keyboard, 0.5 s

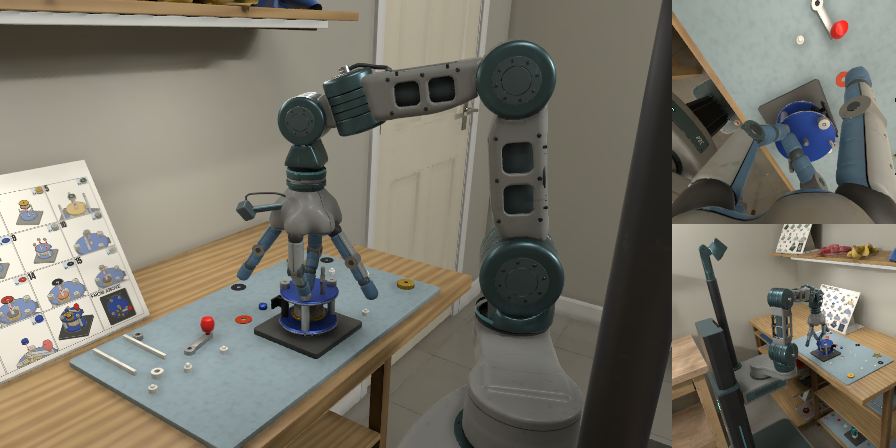R -39 392 851, 0 100 0, 29 0 96, 0, tips 0 -7 158, 106 0 152, 0 8 158, -106 0 152. Base. Camera 507, 1 32 95, 100 -2 0

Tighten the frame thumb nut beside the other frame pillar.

> z12 thumb 0 -20 7 index 16 0 -12 middle 0 26 11 ring -16 0 -12
